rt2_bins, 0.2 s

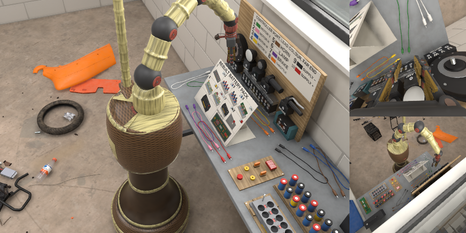R 648 260 204, 13 -8 -99, 47 88 0, 40. Base. Camera -317 -1193 1483, 26 64 -72, 93 -37 1

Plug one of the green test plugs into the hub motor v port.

0 128 129 117 128 128 128 178 128 128 128
